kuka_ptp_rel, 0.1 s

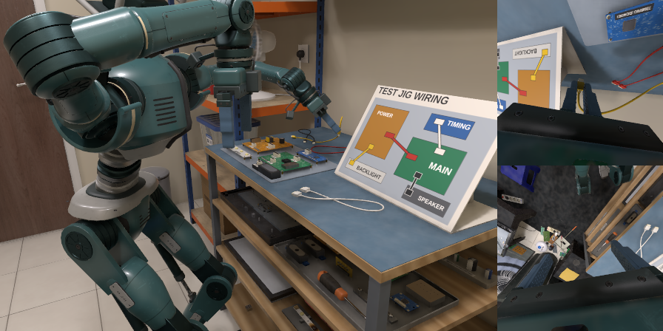R joints 128 55 -101 118 -62 98 -117, 357 -215 252, 0 0 -100, 0 100 0, 110. L joints 102 73 -105 118 -122 58 -115, 522 329 130, 66 1 -75, -13 99 -10, 13. Torso joints 338. Base. Camera 552 -861 424, -25 91 -33, 97 25 -4

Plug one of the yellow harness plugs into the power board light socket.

R: PTP_REL {A1 -0.08, A2 0.00, A3 -0.06, A4 0.12, A5 -0.10, A6 -0.13, A7 0.06}
L: PTP_REL {A1 -0.21, A2 0.00, A3 -0.62, A4 0.69, A5 -2.51, A6 -0.87, A7 -0.47}
L: GRIP(0.0)
SET_torso({t1 1.1})
